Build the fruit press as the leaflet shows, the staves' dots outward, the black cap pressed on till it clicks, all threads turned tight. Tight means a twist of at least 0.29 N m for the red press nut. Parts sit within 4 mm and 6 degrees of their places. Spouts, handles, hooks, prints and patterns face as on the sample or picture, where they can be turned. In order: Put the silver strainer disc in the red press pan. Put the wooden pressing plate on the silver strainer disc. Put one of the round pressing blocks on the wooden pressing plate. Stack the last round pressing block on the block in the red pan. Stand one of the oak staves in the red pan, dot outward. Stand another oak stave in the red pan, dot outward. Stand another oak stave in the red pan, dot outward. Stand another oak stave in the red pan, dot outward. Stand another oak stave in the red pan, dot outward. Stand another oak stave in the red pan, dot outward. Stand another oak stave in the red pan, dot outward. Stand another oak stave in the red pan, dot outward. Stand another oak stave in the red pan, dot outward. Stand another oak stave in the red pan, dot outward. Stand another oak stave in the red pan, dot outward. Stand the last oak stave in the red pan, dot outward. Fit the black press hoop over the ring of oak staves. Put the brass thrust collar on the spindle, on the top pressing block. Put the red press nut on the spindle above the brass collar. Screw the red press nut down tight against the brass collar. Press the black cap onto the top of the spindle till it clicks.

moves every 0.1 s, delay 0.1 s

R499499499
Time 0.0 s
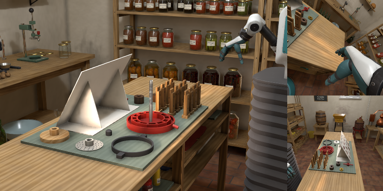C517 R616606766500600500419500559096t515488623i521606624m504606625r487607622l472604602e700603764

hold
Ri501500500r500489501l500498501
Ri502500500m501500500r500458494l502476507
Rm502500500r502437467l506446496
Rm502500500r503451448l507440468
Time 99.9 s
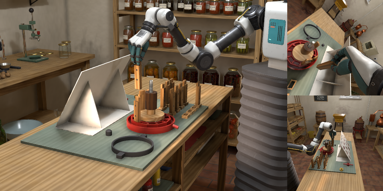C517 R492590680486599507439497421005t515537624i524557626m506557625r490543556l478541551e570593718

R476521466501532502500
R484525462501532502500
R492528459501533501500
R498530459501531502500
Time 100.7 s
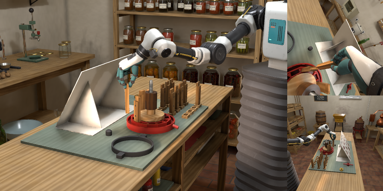C517 R483609653494598517401496487005t515537624i524557626m506557625r490543556l478541551e578581689

hold
R502499499
hold
hold
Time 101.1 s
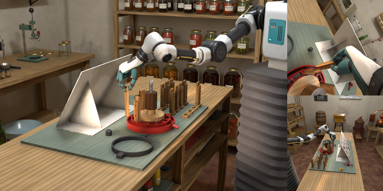C517 R483611652494598517400496492005t515537624i524557626m506557625r490543556l478541551e578578687

hold
hold
R503498501
hold
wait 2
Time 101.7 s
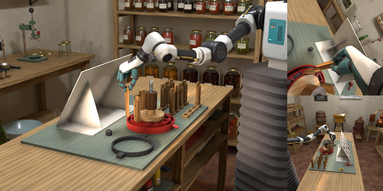C517 R484611652494598517400496492005t515537624i524557626m506557625r490543556l478541551e578579687

R505498500
R508497500
R514497501500499500500
R518497501
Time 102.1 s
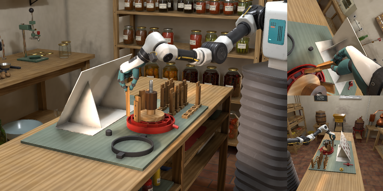C517 R485611652494598517400496492005t515537624i524557626m506557625r490543556l478541551e579580687

R518500501500498500500m500495498
R514504501
R508509501501499500500
R504513500
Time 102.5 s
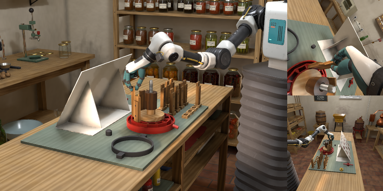C517 R491612652494598517401495490005t515537624i524557625m506556625r490543556l478541551e584587687

R503514499
R503514499
R503510500
R502505500
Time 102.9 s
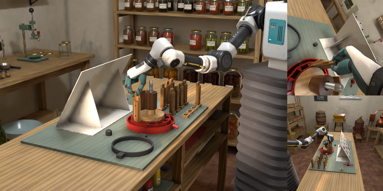C517 R492618652494598518401496489005t515537624i524557625m506556625r490543556l478541551e585590687

R502501500
hold
hold
Rt500504499i500498499m500498499
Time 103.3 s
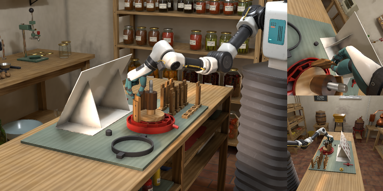C517 R492620652494598517401496490005t515537624i524557625m506556625r490543556l478541551e586590688

R502498500t501500500i500500501m500499500
R502496500t500498500i500502500m500502500
R501495500t500496500i500504500m500504500
R501491500t500496500i500505500m500505500
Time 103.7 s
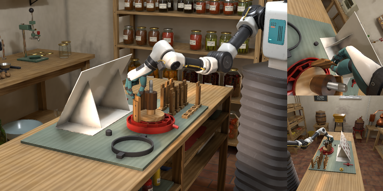C517 R492619653494598518401496490008t515535625i524558626m506557626r490543556l478541551e586590688

R502486500i500503500r500499502l500499502
R503480502499497500500r500498504
R505476506499493500500r500499503l501498505
R509476513500486500500r500499506l501499503
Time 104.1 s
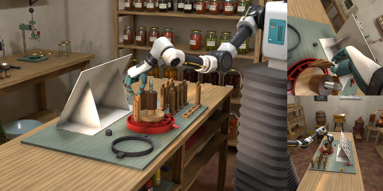C517 R492615653494598517401496488016t515531625i524562626m506562626r490542558l478541553e585590687

R516479520500481500500
R524485526500478500500r500500504l500500502
R530491529500477501500r500500502
R534496528500477502500r500500502l500500502
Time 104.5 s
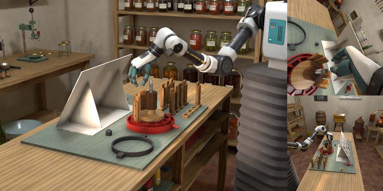C517 R497607660490598515406495466016t515531625i524562626m506562626r490541564l479539556e587597693

R537499528500477503500l500500502
R538502526500477503500
R538504524500477503500
R537505523500477502500
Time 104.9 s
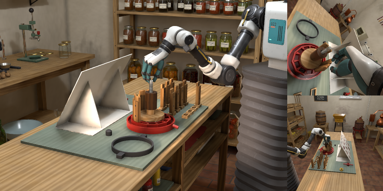C517 R510607671482598510422491438016t515531625i524562626m506562626r490541565l478539559e594610704

R537506522500476501500
R534505522500476500500
R531505521500475499500
R527503521500475498500
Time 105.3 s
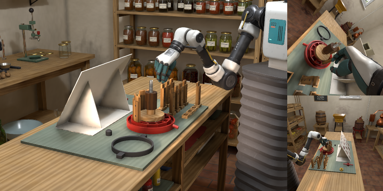C517 R524609680476597503446489417016t515531625i524562626m506562626r490541566l478539559e599619721

R525502521500475496500
R524501521500476495500
R523501520501476495500
R523500520501476495500
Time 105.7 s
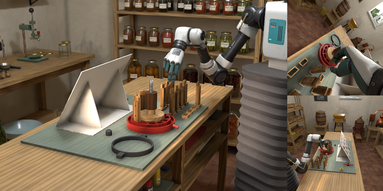C517 R534611688479598496477491403016t515531625i524562626m506562626r490541566l478539559e594617752

R523499520501476495500
R522500520501476495500
R521500519501476495500
R520500519502477495500
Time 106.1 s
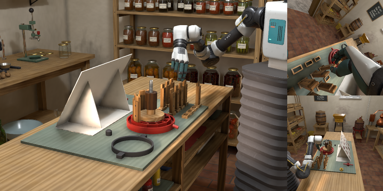C517 R544611696486599493511494401016t515531625i524562626m506562626r490541566l478539559e588599781

R519500519503477496500
R519500519503476497500
R520500519503476497500
R521500519503476497500
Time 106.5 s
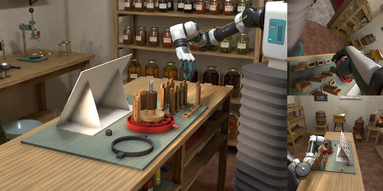C517 R552612704493599493542496410016t515531625i524562626m506562626r490541566l478539559e585583792

R520500519503477497500
R520501519504476498500
R520502518504476499500
R519505516503477499500
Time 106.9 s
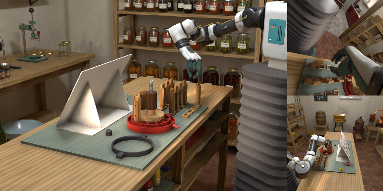C517 R561613713498600496570498428016t515531625i524562626m506562626r490541566l478539559e584577795

R516507514503478499500
R511506509503483499500
R507504504502489500500
R503502501501495500500
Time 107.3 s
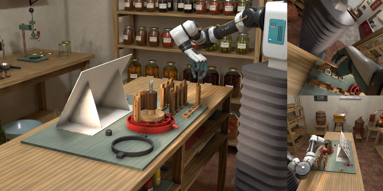C517 R567615719500600499588500452016t515531625i524562626m506562626r490541566l478539559e585582793

hold
hold
hold
hold
hold
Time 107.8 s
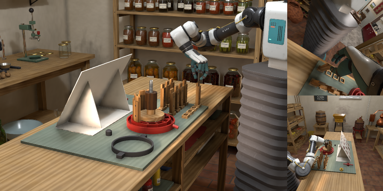C517 R568616720500600500590500456016t515531625i524562626m506562626r490541566l478539559e585584792

R500499498
hold
R500499498
R500499498
hold
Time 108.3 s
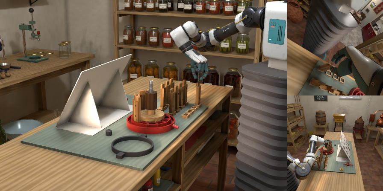C517 R567616719500600500590500456016t515531625i524562626m506562626r490541566l478539559e585585791

hold
hold
R500500499
R500503499
R500508499501499500500
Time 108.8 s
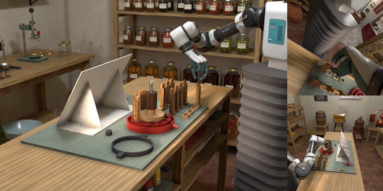C517 R567617719500600500590500455016t515531625i524562626m506562626r490541566l478539559e585585791

R500514499
R499517499t500506500i500494500m500494500
R500514499
R500509499t500506500i500493500m500494500
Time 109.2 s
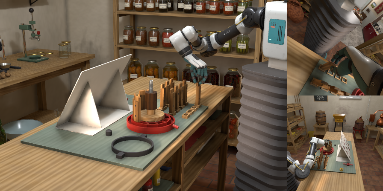C517 R567623719500600500590500456010t515534625i524559626m506559626r490541566l478539559e587591789

Rt500501500i500493500m500494500
Rt500504499i499497499m500498499
Rt501511496i499498498m500498498r500500498l501500498
Rt501513496i499498498r500500497
